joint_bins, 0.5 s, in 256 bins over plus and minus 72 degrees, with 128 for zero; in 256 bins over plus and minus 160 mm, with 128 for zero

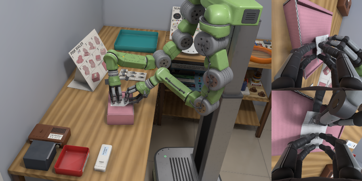R joints -12 14 18 74 155 133 44, 504 -3 91, -10 38 -92, -26 88 39, 8, tips 19 -10 145, 18 14 147, -18 14 146, -18 -11 146. L joints -50 -25 23 103 118 83 30, 434 -6 98, 75 0 -67, 67 0 75, 3, tips 19 11 146, 18 -8 147, -18 -7 147, -18 10 146. Torso joints 759. Base. Camera 469 1315 1070, -5 -82 -57, -100 4 3

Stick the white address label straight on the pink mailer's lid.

128 128 128 128 128 128 128 57 128 125 128 128 128 128 128 128 128 128 125 128 124 125 128 130 125 131 131 10 128 127 128 128 127 127 128 126 128 128 128 128 128 128 128 128
